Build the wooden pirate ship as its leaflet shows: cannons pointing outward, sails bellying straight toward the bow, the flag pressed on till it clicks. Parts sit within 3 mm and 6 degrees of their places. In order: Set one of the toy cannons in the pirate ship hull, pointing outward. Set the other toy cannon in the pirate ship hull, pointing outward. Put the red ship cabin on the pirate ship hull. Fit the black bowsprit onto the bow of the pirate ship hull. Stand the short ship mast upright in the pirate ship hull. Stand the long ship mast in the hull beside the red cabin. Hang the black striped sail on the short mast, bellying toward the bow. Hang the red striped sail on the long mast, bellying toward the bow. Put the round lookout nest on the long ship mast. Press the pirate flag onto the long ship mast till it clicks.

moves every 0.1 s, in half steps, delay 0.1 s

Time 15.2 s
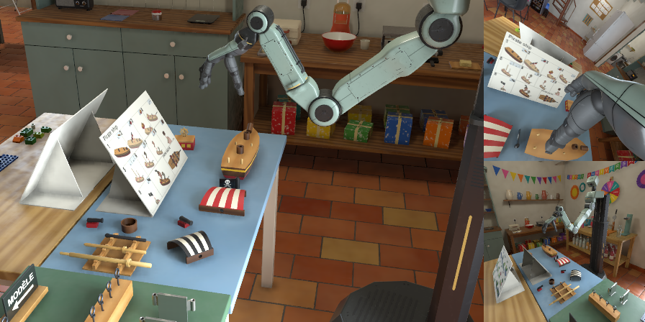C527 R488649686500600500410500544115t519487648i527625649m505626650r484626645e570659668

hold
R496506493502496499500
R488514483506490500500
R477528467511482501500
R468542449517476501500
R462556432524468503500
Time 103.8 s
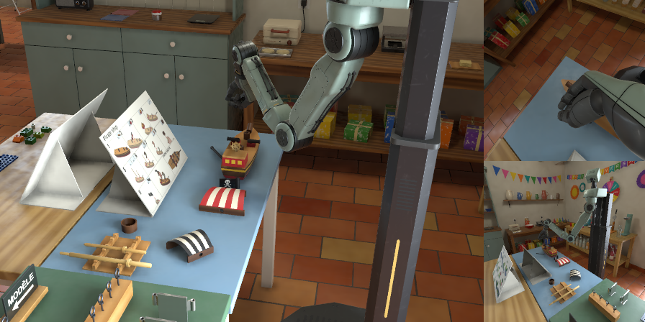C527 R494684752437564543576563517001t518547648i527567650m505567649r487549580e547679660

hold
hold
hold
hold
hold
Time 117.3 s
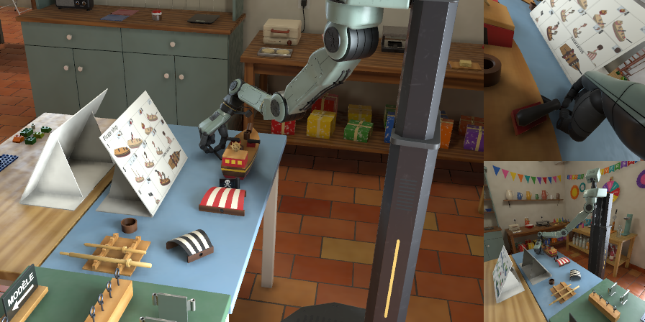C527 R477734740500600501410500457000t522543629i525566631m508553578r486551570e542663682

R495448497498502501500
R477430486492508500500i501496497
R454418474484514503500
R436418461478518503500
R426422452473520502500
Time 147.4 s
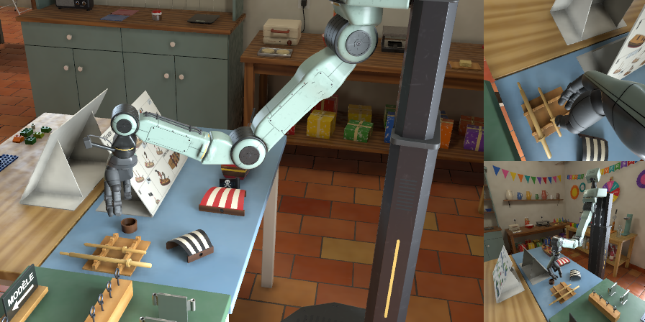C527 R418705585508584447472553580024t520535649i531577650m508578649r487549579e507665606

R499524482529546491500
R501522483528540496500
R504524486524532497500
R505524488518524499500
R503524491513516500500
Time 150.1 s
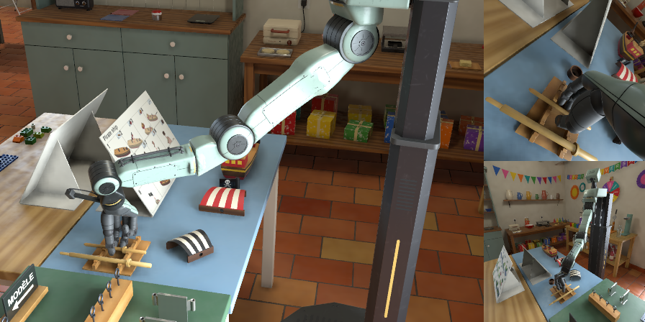C527 R417729577494597475519526595024t520535649i531577650m508578649r487549579e498650590

hold
hold
hold
Rt501512500i497494500m497493501
hold
Ri498493500m498492500
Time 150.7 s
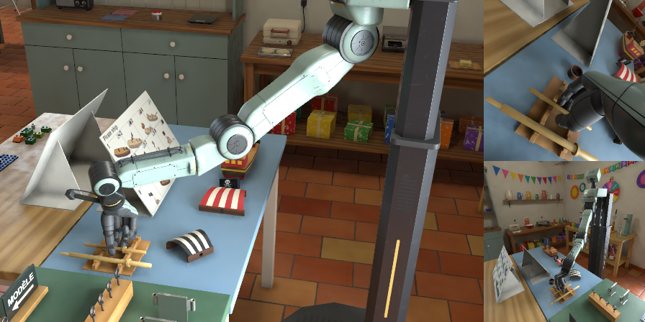C527 R417730577494597475519526595015t520541649i529575650m506574650r487549579e498650590

Rt500503500i499494500m500495500
Rt499502500i499493500m500496500
Rt499504499i499493499m500494498
Rt499507498i499491498m500493497
Rt500510497i499492497m501493497
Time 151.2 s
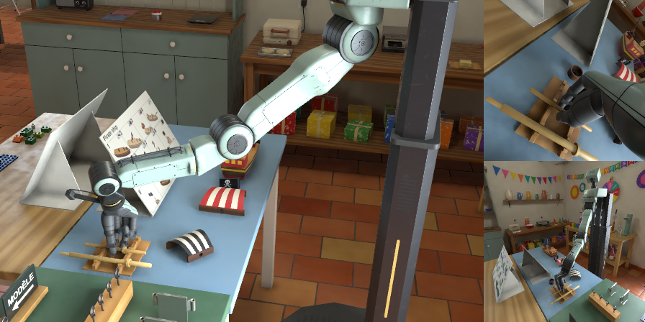C527 R417730577494597475519526595005t520543650i527568651m505568650r487549579e498650590

Rt500513496m501494497
Rt500514495i500497498
hold
hold
R500492500
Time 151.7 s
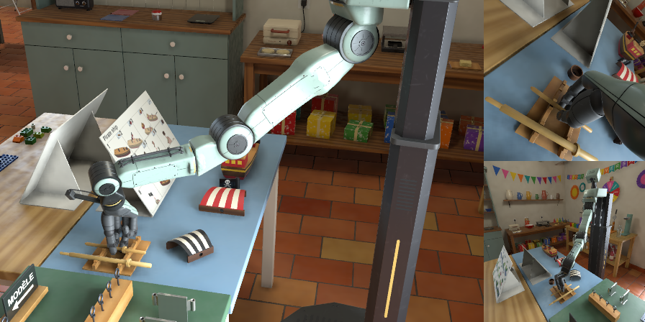C527 R417730577494597475519526595004t520545649i527569650m505567650r487549579e498650590

R500482500
R500464500
R498452501498500501500
R493456504489492505500
R488470510480484510500
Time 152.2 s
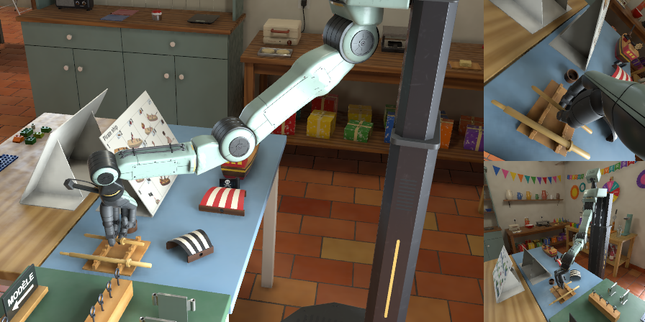C527 R416721576494596473518528594003t520546649i527569650m505567650r487549579e499652591

R488484514474478516500
R488492516469474522500
R491490519470472526500
R498482521473472529500
R505472522475472533500
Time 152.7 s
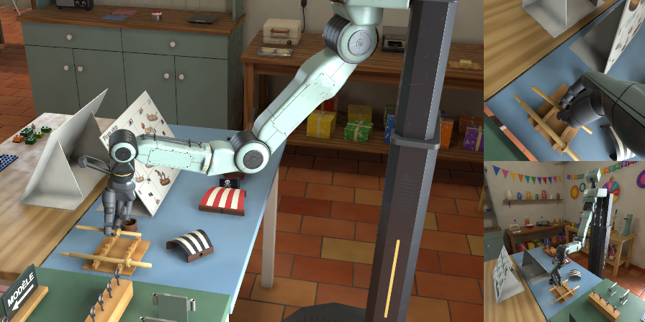C527 R413716580486584448489551585003t520546649i527569650m505567650r487549579e510666602

R511462522478474536500
R516452526480474538500
R526442532483474541500
R534434536487476546500
R542426548489478547500
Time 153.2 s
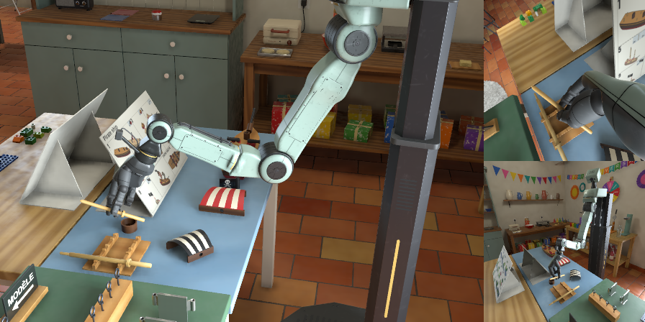C527 R418702586475566429450554568003t520546649i527569650m505567650r487549579e528680614

R549420562490480549500
R551422578494486548500
R550430589496492543500
R544440595497498539500
R540452603498502534500
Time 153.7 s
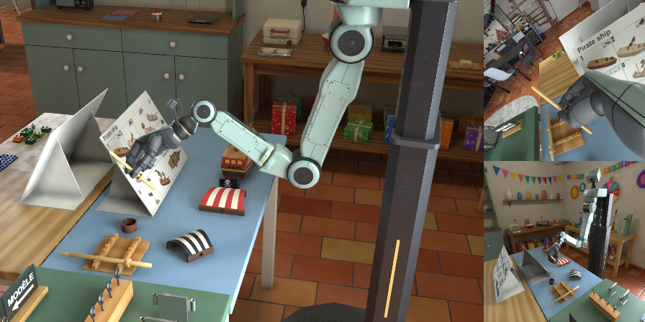C527 R430681606460548422423528557003t520546649i527569650m505567650r487549579e551689622

R538464610499506530500
R536474617499512525500
R532484618498514521500
R532492618497516518500
R533500620498518513500
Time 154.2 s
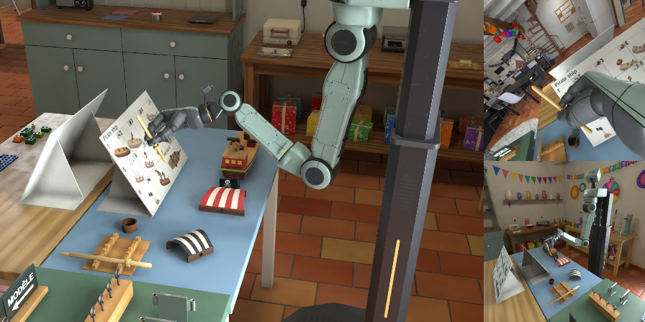C527 R439672637443536426423509564003t520546649i527569650m505567650r487549579e564691624

R532506618497518511500
R534510617495520512500
R538514616495520510500
R542516615496520508500
R545518614496522508500
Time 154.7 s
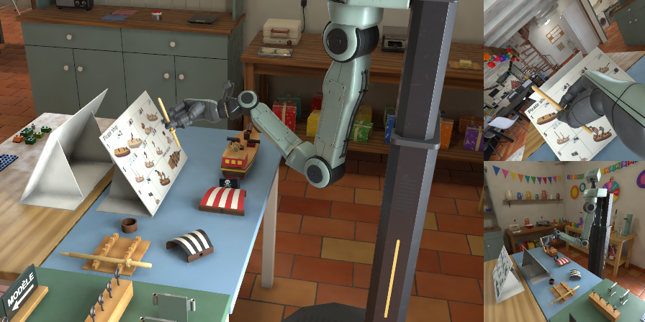C527 R449673670427526436435503576003t520546649i527569650m505567650r487549579e568691626

R551518610494522508500
R556520606494522508500
R562520605496522508500
R567518601496522508500
R572518597497522509500
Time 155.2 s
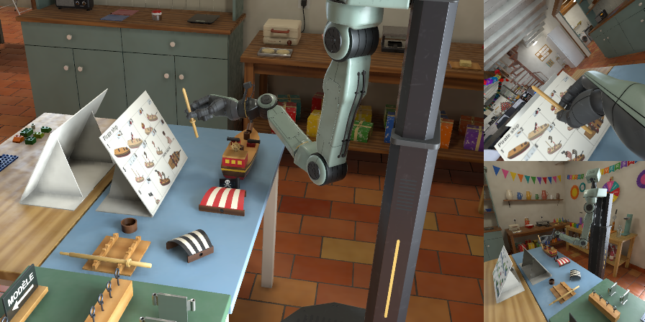C527 R464677701414517452451502587003t520546649i527569650m505567650r487549579e569691629

R574520592497524509500
R580520588496524508500
R585520585497524509500
R587522580497524509500
R590526575499524509500
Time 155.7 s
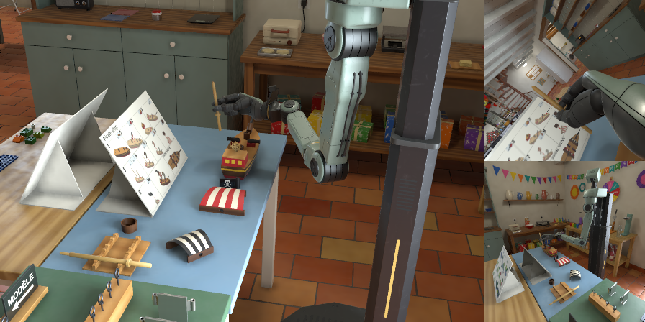C527 R486682726404508471471501596003t520546649i527569650m505567650r487549579e572691631

R587526565499522509500
R580524557498520507500
R566524545499518504500
R552524532499514504500
R536522520499510503500
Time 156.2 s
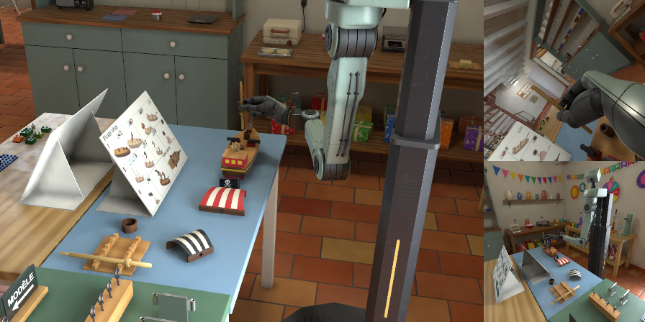C527 R507688743401501490490500599003t520546649i527569650m505567650r487549579e574691633

R521520512499506503500
R510514505
hold
hold
hold
hold
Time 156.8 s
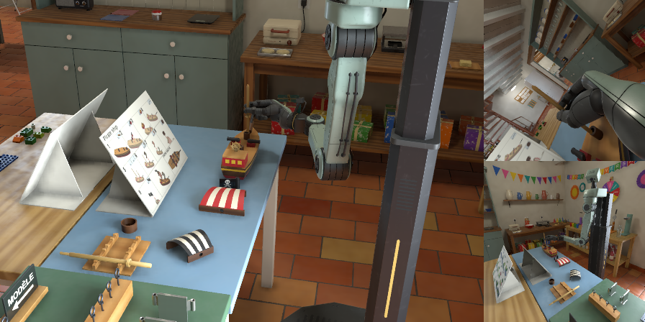C527 R511691745400499493493500600003t520546649i527569650m505567650r487549579e575691633

R498500501506500498500
R498500501510502499500
R497502499510502499500
R497504499510500499500
hold
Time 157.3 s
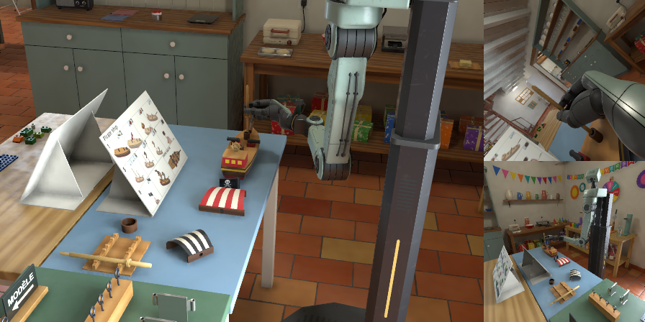C527 R511692745400500494494494600003t520546649i527569650m505567650r487549579e575691633

R500502500
hold
hold
hold
R499506498503498501500
R499512498503498503500
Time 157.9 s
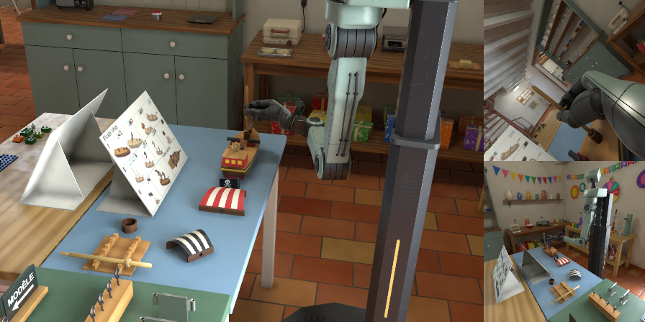C527 R511692745400501494494492599003t520546649i527569650m505567650r487549579e575691634

R500512500
R500510500
hold
hold
hold
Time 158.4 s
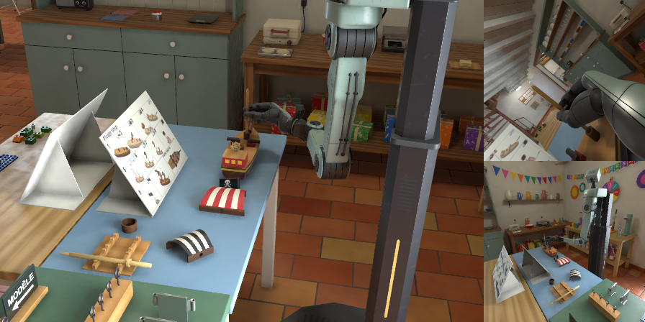C527 R511695745400499493493491599003t520546649i527569650m505567650r487549579e575691635

R500500500497500499500
R503504501497500497500
R503506501497500497500
R500508500
R499510498
R500510500
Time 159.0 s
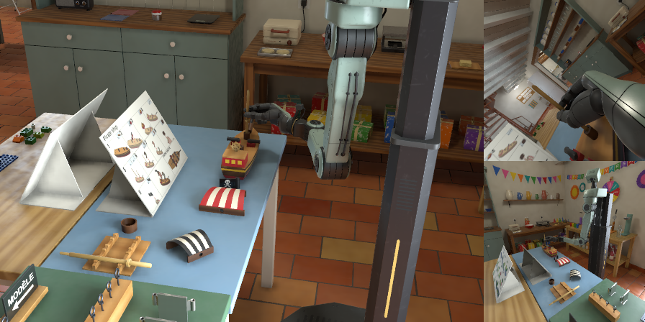C527 R511696745400501493493493599003t520546649i527569650m505567650r487549579e575691635

R500510500
R500510500
R500510500
R500510500
hold
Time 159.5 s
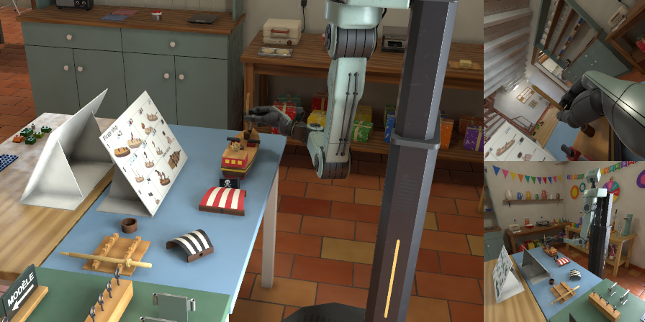C527 R511699745400501493493493599003t520546648i527569650m505568650r487549579e575691635

R500504500
hold
R499502498
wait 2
Rt499501500i500499500m500499500
Rt500499500i500499500m500499500
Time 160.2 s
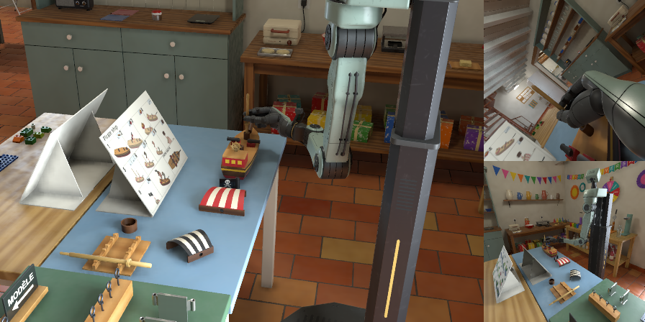C527 R511700745400501493493493599003t520546649i527569650m505568650r487549579e575691635

Ri500501500m500501500
hold
Rt500500499i500502500m500501500
Rt500499500m500501500
Rt500494500i499505500m500505500
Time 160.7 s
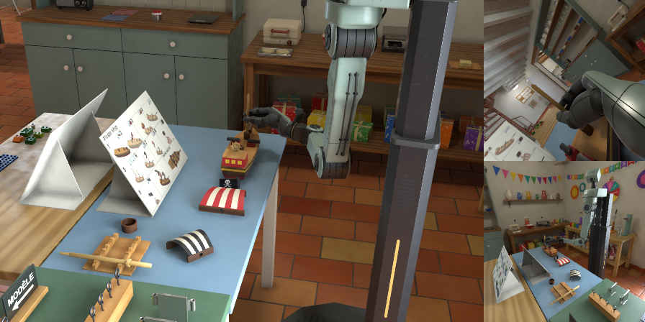C527 R511700745400501493493493599007t520544648i527571651m505569650r487549579e575691635

Rt500491500i501507499m501508499
Rt500491500i503507499m502508499
hold
Ri502502500
Rm501501500
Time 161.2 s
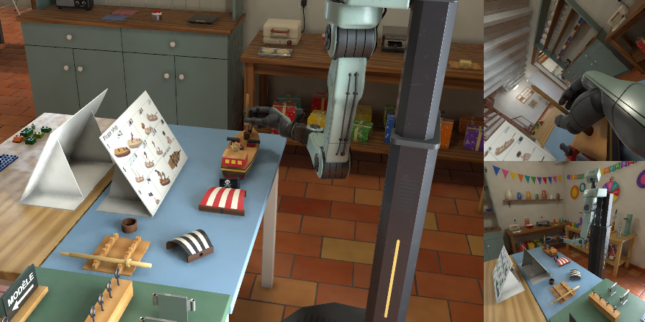C527 R511700745400501493493493599026t520534648i529579650m507578649r487549579e575691635

R504500501i501500500
R513500500
R526500502
R543500504
R546490486498494501500
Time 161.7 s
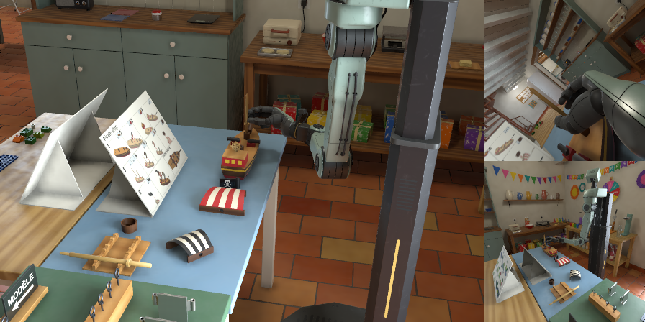C527 R515700746400501493493493599026t520533649i531579650m508579649r487549579e575691635

R536476453497484503500
R511466426497474503500
R480460408498468501500
R449464409501464496500
R422472417508458491500
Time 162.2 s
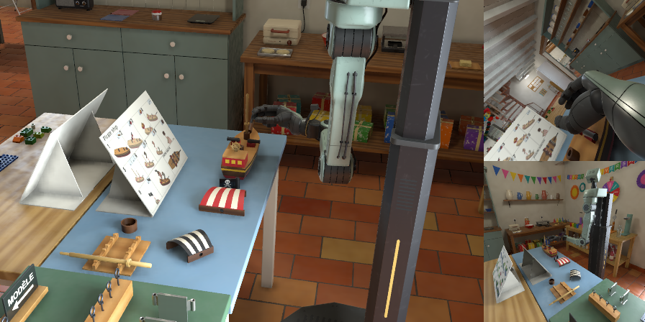C527 R518692728404500474474495596027t520533649i531579650m508579649r487549579e576691629

R407478424514456491500
R402482428519456492500
R400484426522458491500
R401484424525458492500
R404486419525458494500
